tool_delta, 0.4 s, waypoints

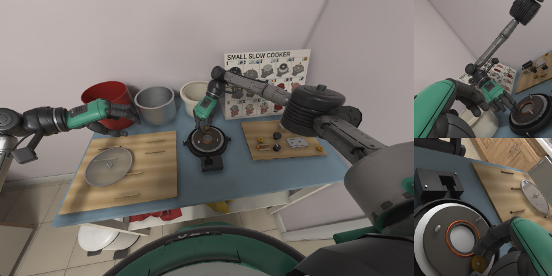R 0 463 428, 1 100 1, -67 1 -74, 20, tips 15 30 124, 24 65 126, 6 64 126, -10 41 66, -21 39 59. L -236 316 291, 51 81 28, -72 58 -38, 46, tips 15 -16 125, 24 -77 125, 6 -77 125, -10 -40 66, -21 -39 60. Base. Head -9 48. Camera 513, 1 79 62, 100 -1 0

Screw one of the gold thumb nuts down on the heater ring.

R501499500500500573483t502512496i499491498m500493497r500500495l501501497 L499500500t500501500i500501500m500501500r500500500l500500500 B500500500
